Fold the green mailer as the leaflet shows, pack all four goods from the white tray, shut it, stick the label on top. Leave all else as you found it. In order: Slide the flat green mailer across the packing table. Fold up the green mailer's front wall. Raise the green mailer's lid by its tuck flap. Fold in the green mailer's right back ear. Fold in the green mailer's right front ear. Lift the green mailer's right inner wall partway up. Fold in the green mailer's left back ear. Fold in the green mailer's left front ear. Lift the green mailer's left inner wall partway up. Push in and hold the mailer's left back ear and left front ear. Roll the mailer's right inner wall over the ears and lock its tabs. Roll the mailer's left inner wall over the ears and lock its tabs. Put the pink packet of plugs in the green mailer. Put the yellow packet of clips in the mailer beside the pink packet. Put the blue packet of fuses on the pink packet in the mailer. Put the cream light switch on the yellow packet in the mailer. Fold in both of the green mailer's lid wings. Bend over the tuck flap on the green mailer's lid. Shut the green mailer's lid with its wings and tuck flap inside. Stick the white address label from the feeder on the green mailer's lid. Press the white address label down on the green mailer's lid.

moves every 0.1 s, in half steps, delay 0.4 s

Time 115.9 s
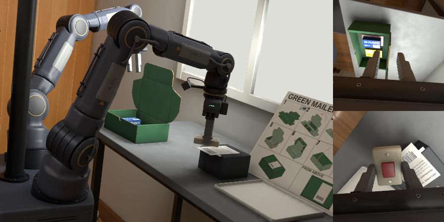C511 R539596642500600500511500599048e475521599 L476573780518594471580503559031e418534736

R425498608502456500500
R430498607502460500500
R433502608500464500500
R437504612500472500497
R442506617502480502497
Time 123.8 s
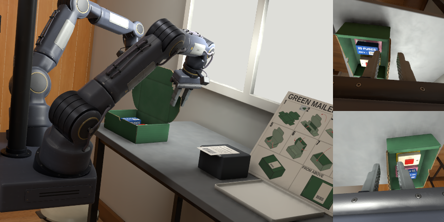C511 R519590722477594526420497440029e499525636 L480590774518594471580503560031e417515735

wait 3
R497498496500502500500 L498498498500498500500
R495498495500512500500 L495498497500488500500
R493498493500524498500 L493498493500474500500
R487498492500546498500 L490498487502452502500
R480498491498566498500 L487498482502434502500
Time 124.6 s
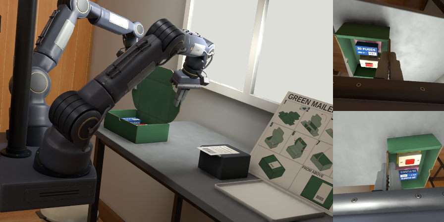C511 R519590722477594526420497440003e499525636 L480590774518594471580503560002e417515735

R474498492498580498500 L486498476502420502500
R473498494496588499500 L490498473503412504500
R472498501496592499500 L493498471503408504500
R472498505496594499500 L497498470503406504500e475476449
R475498510496592499500 L503498469502410502500
